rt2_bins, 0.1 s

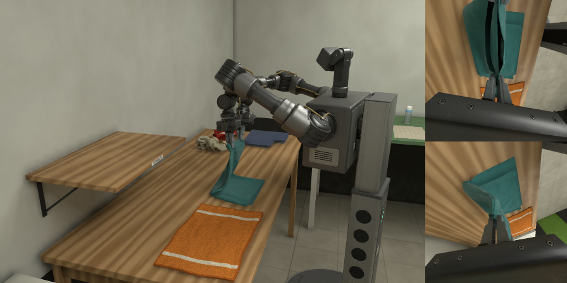R 510 23 217, -14 47 -87, -99 -4 14, 5. L 487 152 218, -16 10 -98, -99 2 17, 6. Base. Camera -342 1556 765, 53 -79 -31, -84 -55 -2

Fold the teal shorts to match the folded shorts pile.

0 128 129 128 128 128 128 246 128 128 128 128 127 128 247 128 128 128
